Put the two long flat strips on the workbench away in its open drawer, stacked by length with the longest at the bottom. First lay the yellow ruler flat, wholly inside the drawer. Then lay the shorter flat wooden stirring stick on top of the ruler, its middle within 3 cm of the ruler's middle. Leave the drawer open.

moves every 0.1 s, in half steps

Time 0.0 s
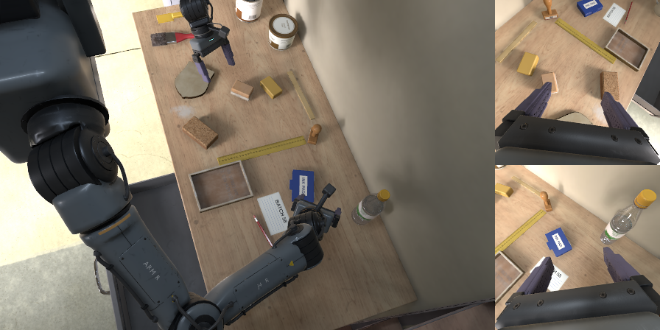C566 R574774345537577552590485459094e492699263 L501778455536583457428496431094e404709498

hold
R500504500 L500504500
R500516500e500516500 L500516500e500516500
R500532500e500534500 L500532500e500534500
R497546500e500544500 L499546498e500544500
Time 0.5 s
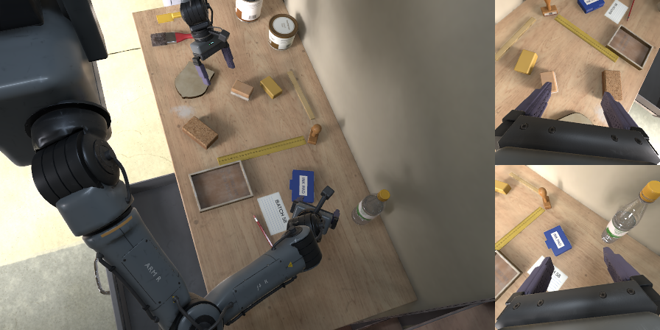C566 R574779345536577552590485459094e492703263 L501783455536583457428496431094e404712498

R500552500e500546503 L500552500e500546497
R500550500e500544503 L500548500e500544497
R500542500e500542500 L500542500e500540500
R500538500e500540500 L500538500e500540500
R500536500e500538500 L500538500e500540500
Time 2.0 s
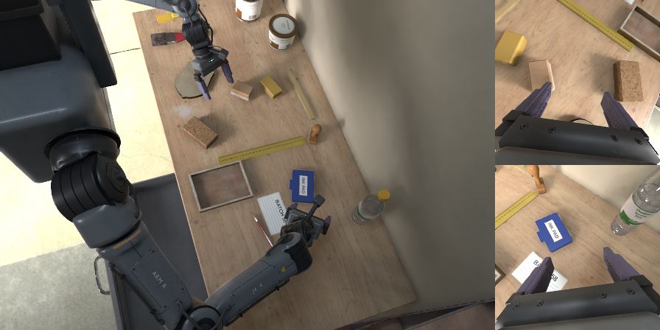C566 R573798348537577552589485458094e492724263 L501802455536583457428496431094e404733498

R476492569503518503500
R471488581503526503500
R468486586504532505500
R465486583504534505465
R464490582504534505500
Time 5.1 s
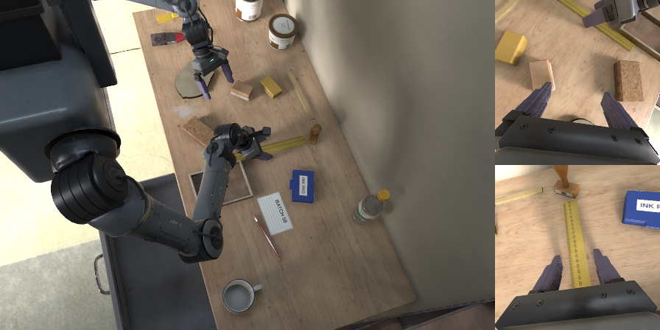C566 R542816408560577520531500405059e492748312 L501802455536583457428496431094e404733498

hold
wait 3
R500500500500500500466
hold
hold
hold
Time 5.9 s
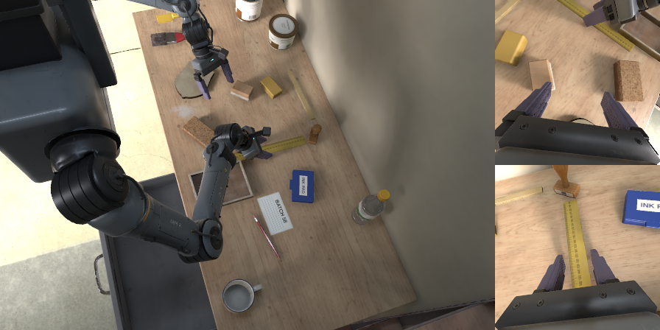C566 R542816408560577520531500405042e492748312 L501802455536583457428496431094e404733498

hold
hold
R500496500
R500484500
R502466499
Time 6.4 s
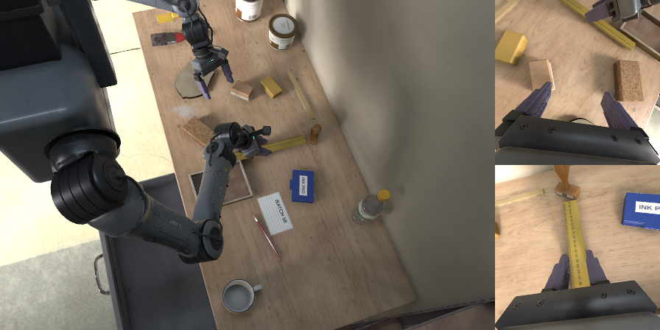C566 R542814408560577520531500405033e493748311 L501802455536583457428496431094e404733498

R502444499500500500490
R500426500
R500420500
R500424500
R500436500
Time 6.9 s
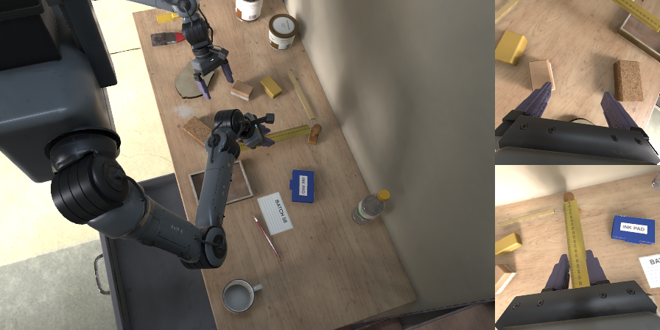C566 R542794408560577520532500405033e495746307 L501802455536583457428496431094e404733498

R501452502
R501476502
R500492500
hold
R500500500
B500500499
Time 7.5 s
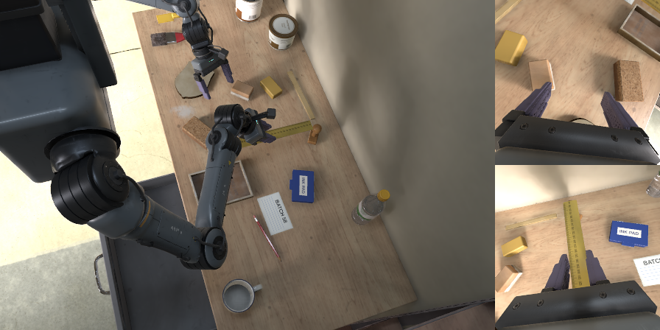C566 R542789407560577520531500405033e495746307 L501802455536583457428496431094e404733498

B499501494
B498503485
B496505474
B494507464
B493509455
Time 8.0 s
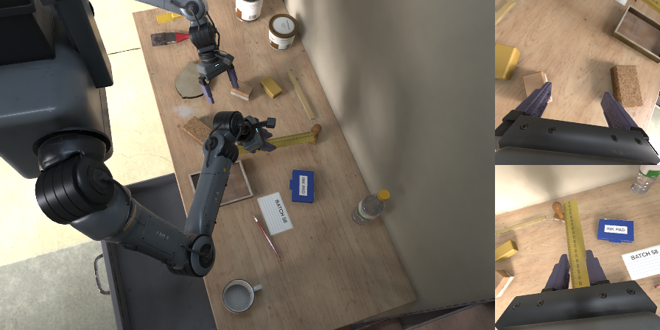C566 R542789398562577514523500403033e488746303 L505802449532583454422496438094e411733500

B492510447
B491512440
B490513434
B490514429
B490515425
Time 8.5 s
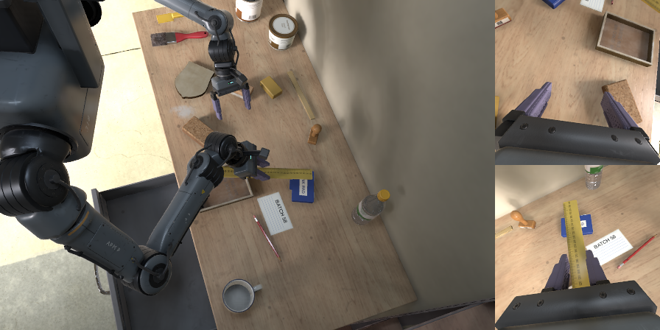C566 R538789375563577501501500400033e463746294 L514802433522583448410496456094e434733503

B489515422
B489515421
B489515422
B489515423
B489515426
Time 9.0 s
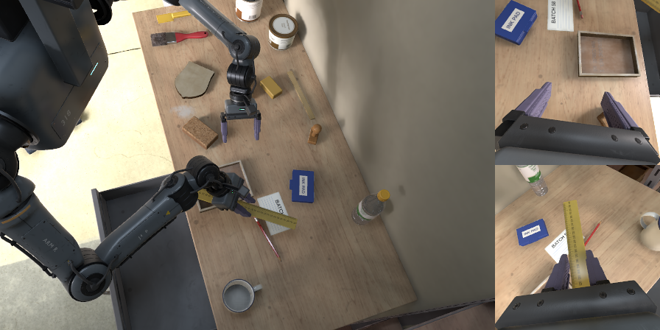C566 R524789343560577480468500405033e429746291 L519802406504583444401496488094e465733499

B490514431
B491512437
B492511443
B492510451
B494508460
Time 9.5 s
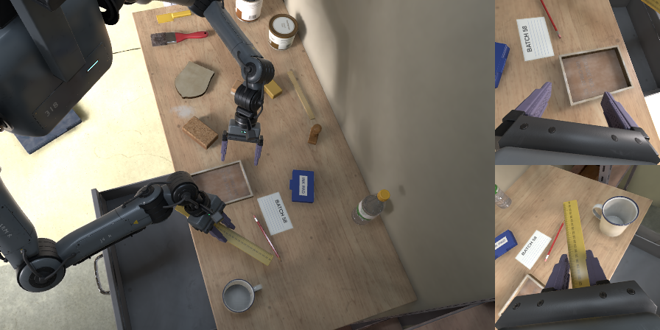C566 R509789326554577467448500414033e404746296 L518802388491583445401496510094e486733490

B496505469
B499502478
B501500489
hold
hold
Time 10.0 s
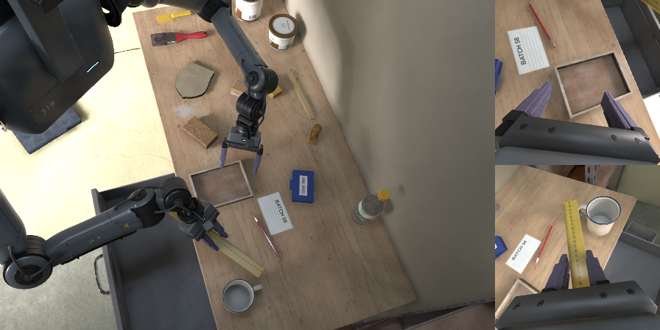C566 R505789321552577464444500417033e397746297 L518802382488583445401496516094e493733486

hold
hold
hold
R476494499500504500500
R446490498500508500500
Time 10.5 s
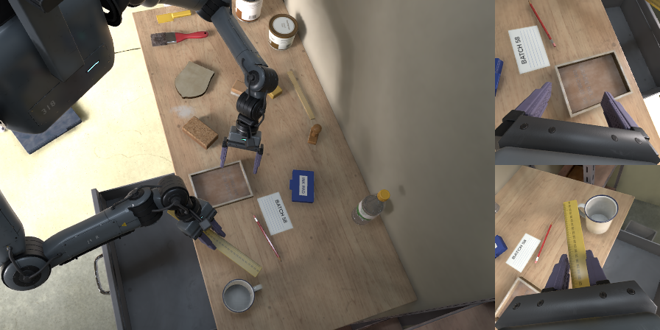C566 R503789321552577464443500418033e396746296 L518802383488583445401496515094e493733486

R417494493500518500500
R400504489500530500500
R399528485498536501500
R407550481498538501500
R419572481501538502500
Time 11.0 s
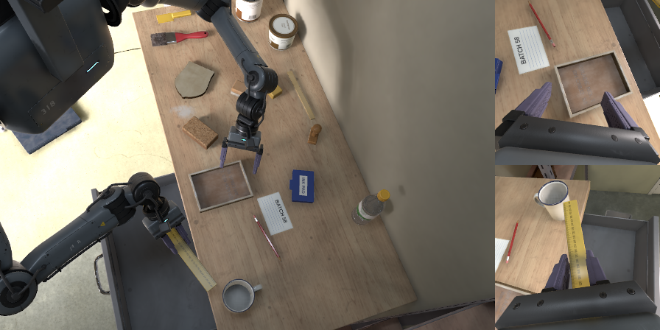C566 R476795317539577450421500439033e394735282 L518802383488583445401496515094e493733486

R434586482501536502500
R447596489500536500500
R462600492500534500500
R474606493500530500500
R479606494500522500500
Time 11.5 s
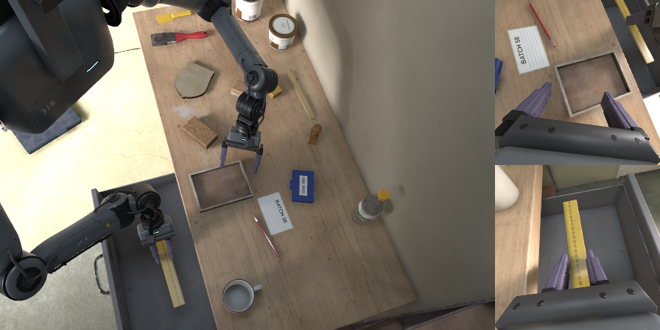C566 R465820314523577440407500464033e394741290 L518802383488583445401496515094e493733486

R486606499500510500500
R492604499e493540560
R496592498
R497576500
R500554500
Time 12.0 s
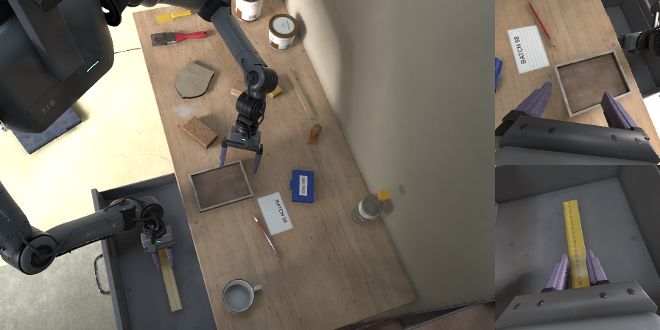C566 R463848314520577439405500469033e394751305 L518802383488583445401496515094e493733486

R500536500
R500518500
R500506500
hold
hold
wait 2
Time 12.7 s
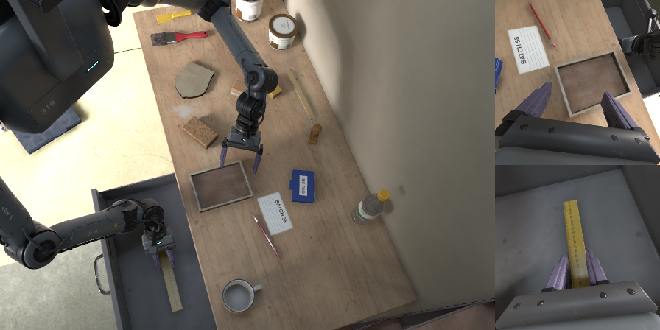C566 R463852314520577440405500469033e394753309 L518802383488583445401496515094e493733486

R500504500
R500508500
R498510501
R500512500
R500512500
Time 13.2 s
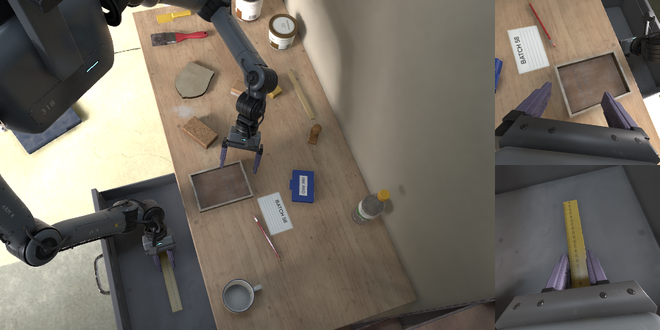C566 R463854314520577440405500469033e395753310 L518802383488583445401496515094e493733486

R500510500
R500500500
hold
hold
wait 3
R500500500500502500516
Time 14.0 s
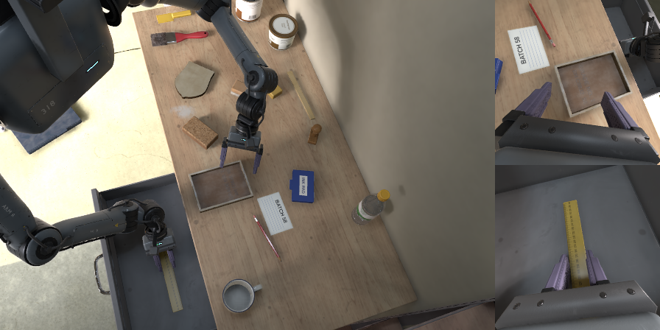C566 R463854314520577440405500469033e395753311 L518802383488583445401496515094e493733486

R500498500
hold
hold
hold
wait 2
R499480498 L513498523
